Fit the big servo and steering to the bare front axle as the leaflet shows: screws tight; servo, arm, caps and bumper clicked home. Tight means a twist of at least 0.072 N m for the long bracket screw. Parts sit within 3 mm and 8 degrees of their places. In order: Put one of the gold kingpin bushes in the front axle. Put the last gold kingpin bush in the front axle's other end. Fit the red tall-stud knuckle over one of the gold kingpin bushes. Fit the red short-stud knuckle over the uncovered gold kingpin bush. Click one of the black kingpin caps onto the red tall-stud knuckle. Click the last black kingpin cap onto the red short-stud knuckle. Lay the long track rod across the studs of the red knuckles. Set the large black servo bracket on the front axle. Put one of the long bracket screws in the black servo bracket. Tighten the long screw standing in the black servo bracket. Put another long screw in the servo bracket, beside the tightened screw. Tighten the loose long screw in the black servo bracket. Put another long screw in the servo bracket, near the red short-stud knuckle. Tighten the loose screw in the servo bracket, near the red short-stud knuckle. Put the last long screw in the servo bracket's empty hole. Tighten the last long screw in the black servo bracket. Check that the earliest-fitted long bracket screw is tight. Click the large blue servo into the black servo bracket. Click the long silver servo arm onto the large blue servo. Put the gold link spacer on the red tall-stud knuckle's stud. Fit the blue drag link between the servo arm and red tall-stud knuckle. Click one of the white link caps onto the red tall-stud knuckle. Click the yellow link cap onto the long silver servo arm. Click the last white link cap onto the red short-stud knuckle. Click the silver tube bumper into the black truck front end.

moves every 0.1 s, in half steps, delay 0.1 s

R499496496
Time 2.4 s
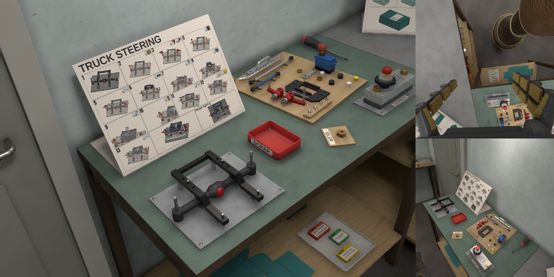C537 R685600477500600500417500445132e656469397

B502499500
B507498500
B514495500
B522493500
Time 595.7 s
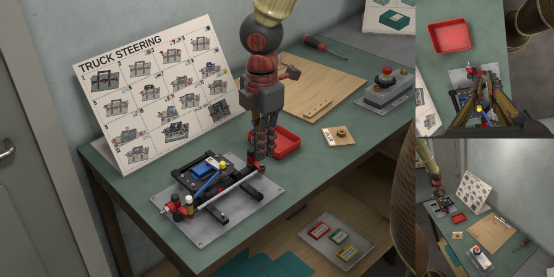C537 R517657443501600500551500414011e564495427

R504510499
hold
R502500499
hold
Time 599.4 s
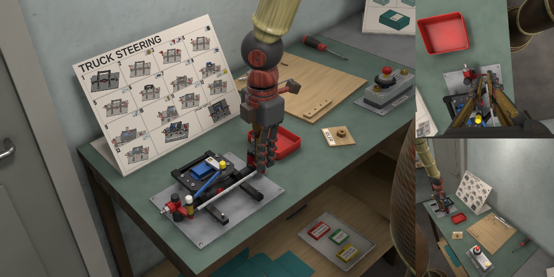C537 R518665443500600500551500414011e559500428

hold
hold
hold
R504494499
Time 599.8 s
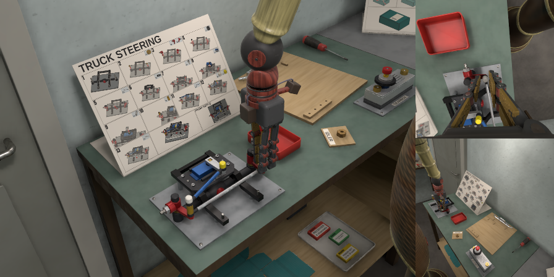C537 R518665443500600500551500414022e559501429

R504484499
R502474499501500502517
R500470500503500503500
R499476503505500503500
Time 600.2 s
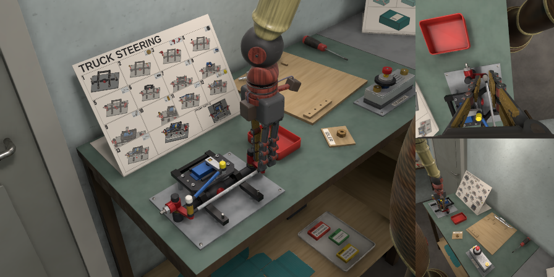C537 R518663443500600500551500414022e561499428

R492484507513500507500
R488492510520500510500
R488496510521500512500
R488494508518500511500
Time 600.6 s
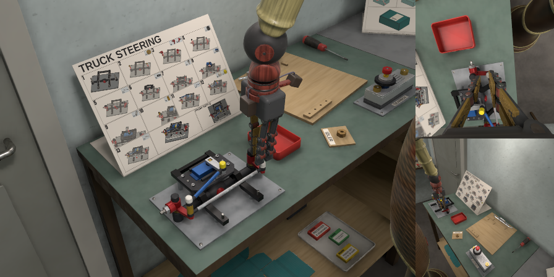C537 R515660445494599511551512415022e565497423

R492498507513500508500
R495502506508500506500
R501510502
R503514501
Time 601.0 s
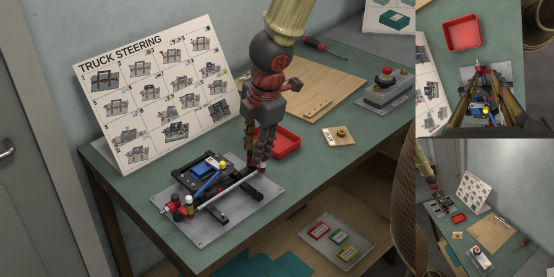C537 R514660446489598518550521416039e567499421

R502518499
R503526501
R503532501
R503538501
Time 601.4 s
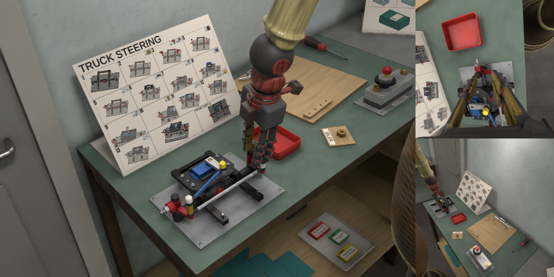C537 R513661446489598519550522416039e567501421

hold
R504538499
hold
hold
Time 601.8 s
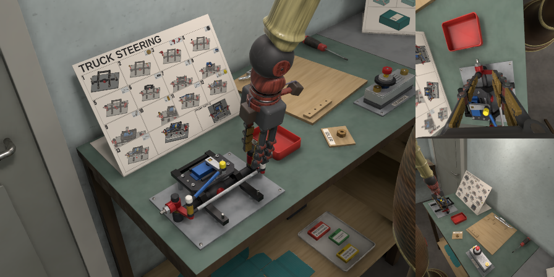C537 R513661446489597520550523416040e566502421

R504530501496498499500
R504522501493498498500
R503510501
R504498501496500499500
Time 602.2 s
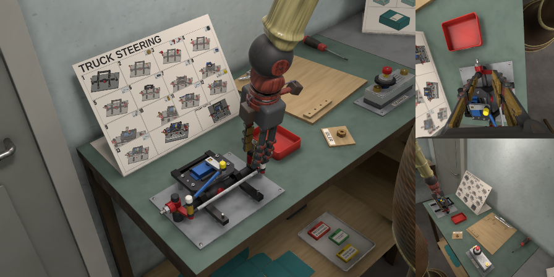C537 R513661447490598518550521416039e565500422

R504492499
R504488499
hold
R506490500
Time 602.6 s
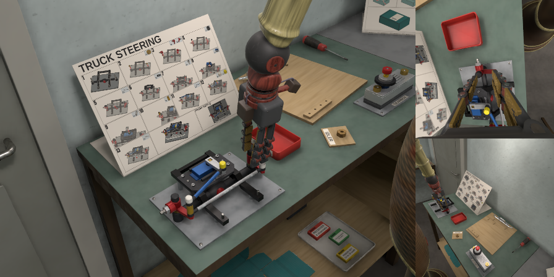C537 R513661447491598517550519416039e566499422

hold
hold
R502486499
R503472503
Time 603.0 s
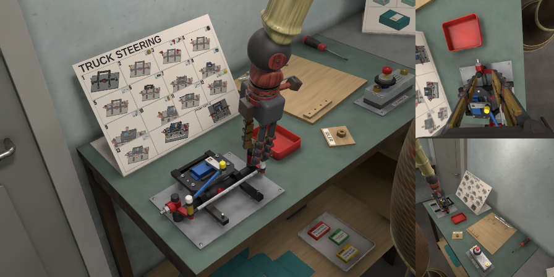C537 R513660447490598517550519416039e566498422

R507454521500498500500
R509444543497498499500
R513450574497496499500
R516468596497496497500
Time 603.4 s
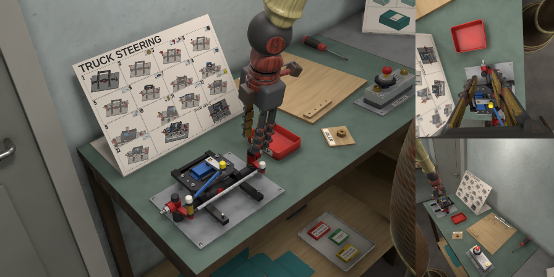C537 R514651451490598516551519416039e570492424

R517484606497494497500
R515492608497494497500
R517496608497494497500
R517496608497494497500
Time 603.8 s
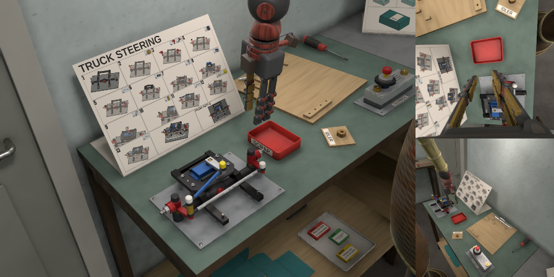C537 R517647473491599513555515418039e571490437

R517496608497494499500
R517496608499496498500
R517496608499496496500
R515496608499494496500
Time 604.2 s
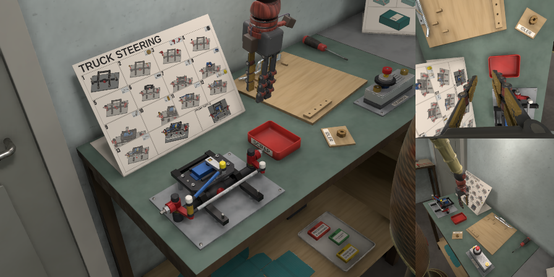C537 R520647496493599509558512419039e572493450

R515498608497494499500
R517498608497494499500
R517496608499494498500
R517496608499494496500
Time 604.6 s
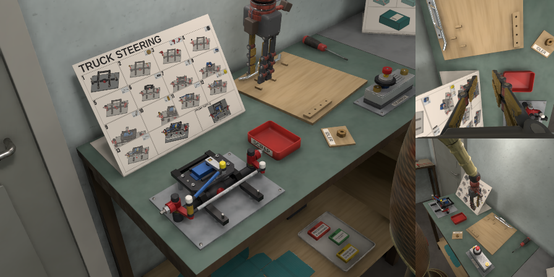C537 R523647519494600506562508422039e574499463

R517496608499494496500
R517496608499496498500
R515496608499496498500
R515498607499494498500
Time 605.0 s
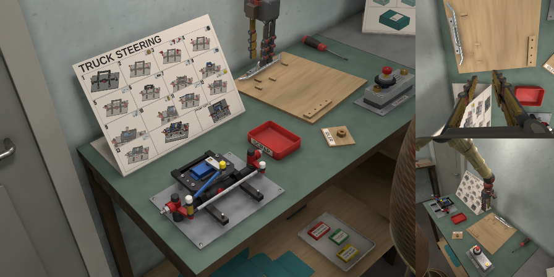C537 R526647542497600504565505424039e576508476

R517502606499494496500
R517504606499494496500
R515512600499494498500
R516522589500496500500
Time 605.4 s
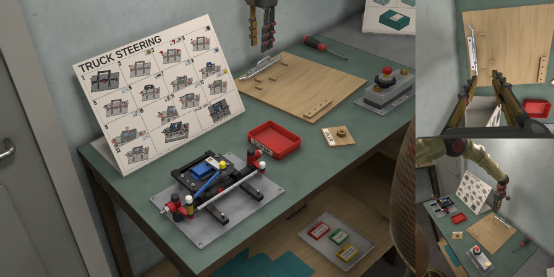C537 R529648565499600501568501427039e576521488

R512534565500498500500
R508538539500498500500
R505534515
R503522503
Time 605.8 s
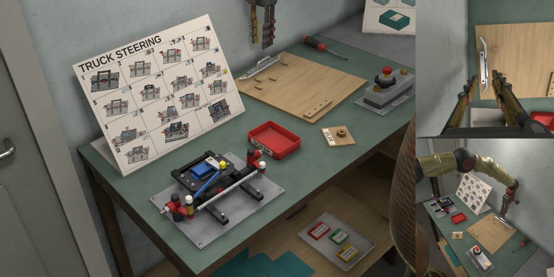C537 R532656581500600499570499429039e577539498

R501512497
R501508496
R499504498
hold
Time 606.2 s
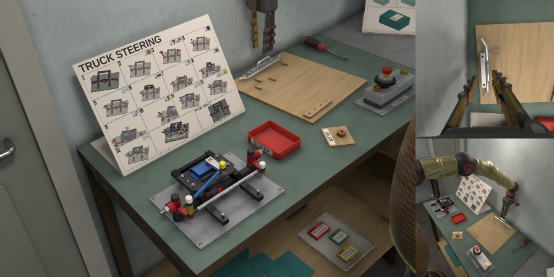C537 R532659581500600500570500429039e577541498

hold
hold
R503496497
hold
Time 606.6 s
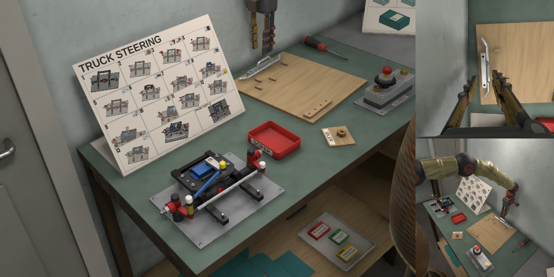C537 R532660581500600500570500429039e577541498

hold
hold
R501496497
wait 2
R503506495
R503520495
R503540495
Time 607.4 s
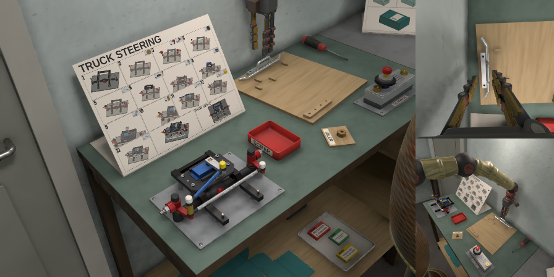C537 R532661581500600500570500429039e577541498

R501550497
R503552497
R503544497
R502530499
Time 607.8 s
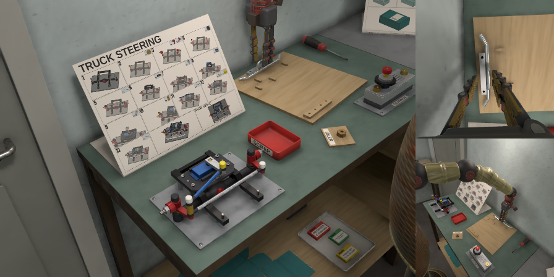C537 R532672581500600500570500429039e576549500

R503518497
R503508497
R503504497
R501502497
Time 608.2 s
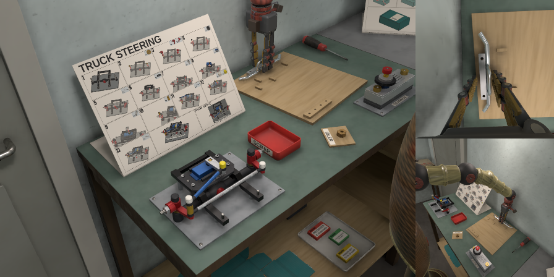C537 R532676581500600500570500429039e575553500

R501500497
hold
R501496497500500500461
hold
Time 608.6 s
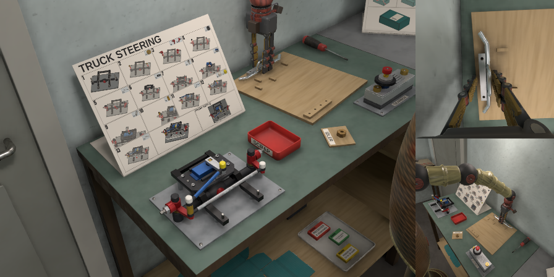C537 R532677581500600500570500429039e575553500

hold
hold
hold
hold
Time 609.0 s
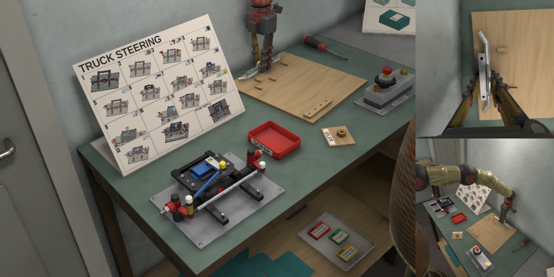C537 R531677581500600500570500429026e575553500

hold
hold
hold
hold
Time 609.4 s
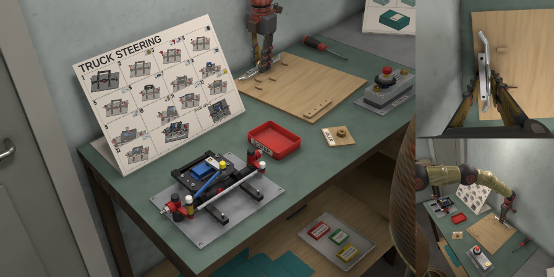C537 R531677581500600500570500429025e575553500

R504482499
R504466499
R501436497
R502414493
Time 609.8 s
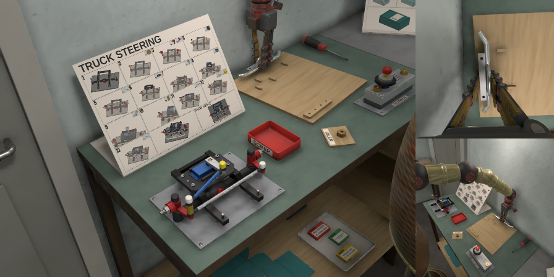C537 R532673581500600500570500429025e576551500

R502396487500502500500
R506400473
R508416445499504498500
R508438420499504498500
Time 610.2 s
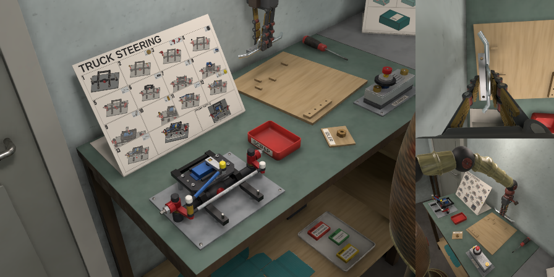C537 R532653577500600501569501428025e577535496

R510462398499506498500
R509480388498508501500
R508492384
R504496386497504499500
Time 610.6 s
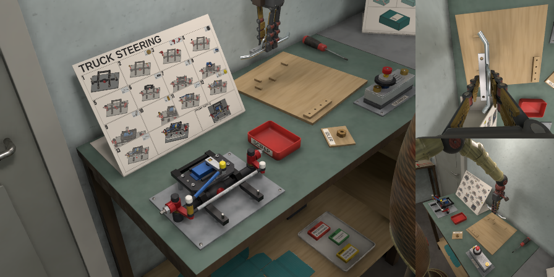C537 R534646553499600501566501425025e579512482

R497496385497504499500
R491496385497504499500
R487496387498504501500
R485498387
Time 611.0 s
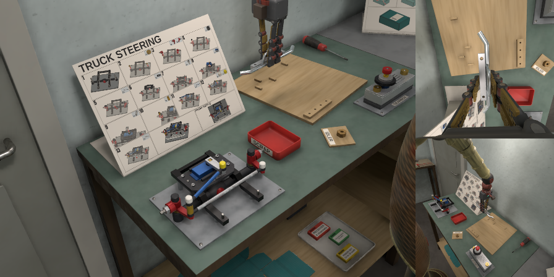C537 R532646532500600501564500423025e577504473

R483496388
R482496390
R482496390497502499500
R480496389
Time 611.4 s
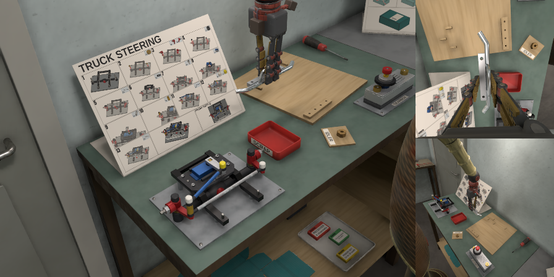C537 R527647508500600501563501422025e575497460

R476498390
R476496390
R476496390
R476496390
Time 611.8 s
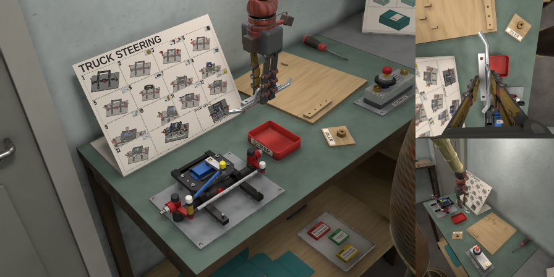C537 R522647485501600501562500422025e571493448

R474496391
R474496391
R474498391
R474498391
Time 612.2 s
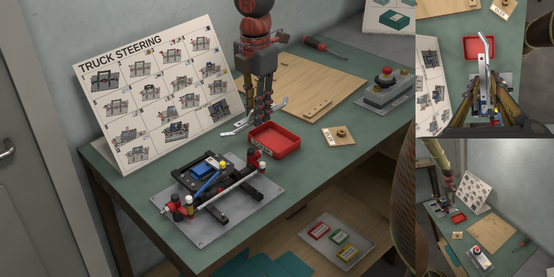C537 R515647459501600501562500422025e567490433

R474498391
R474500391
R474506391
R475514393
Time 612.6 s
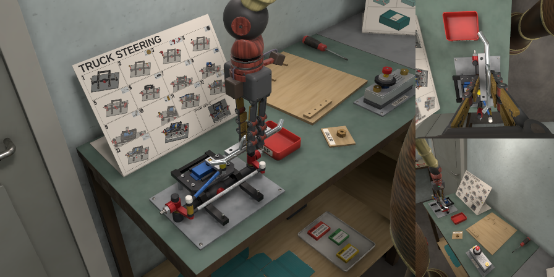C537 R510647438501600501562500422025e564490424

R475528401
R477540415
R486550443
R495552470
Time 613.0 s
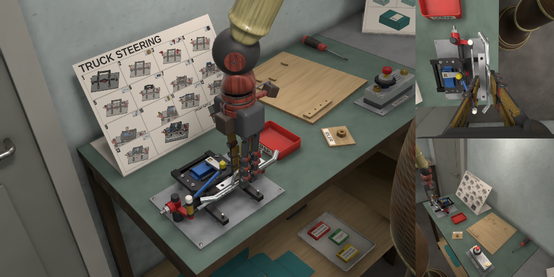C537 R504655419501600500562500422025e558494413

R499542490499500503500
R502528499
R503516501
R504510499
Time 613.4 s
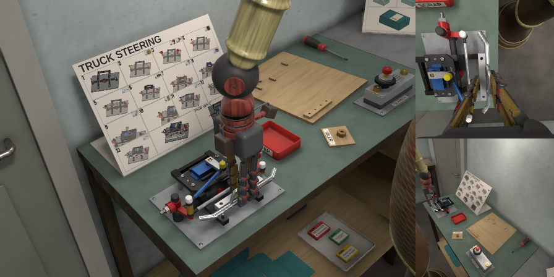C537 R504663417500600500562500422025e552500412

hold
R502500499
hold
hold
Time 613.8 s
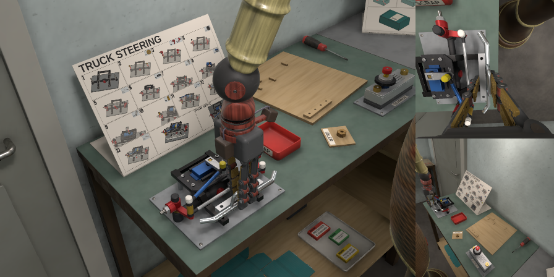C537 R504665416500600500562500422025e551502412

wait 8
R503496501
hold
hold
hold
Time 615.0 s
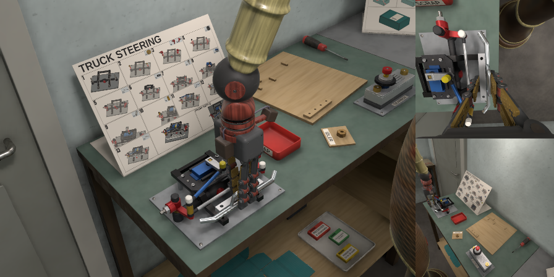C537 R504665417500600500562500422025e551502412

R504498499
R504502501
R504504501
R504506501
R504508499
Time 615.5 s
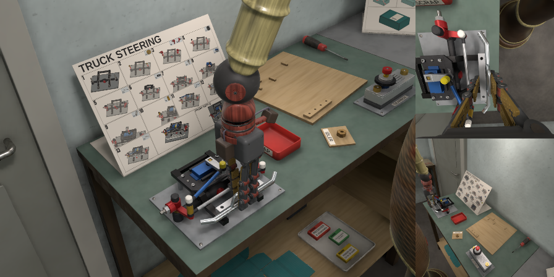C537 R504666417500600500562500422025e550503412

R504508499
R502508499
R502508499
R504508501
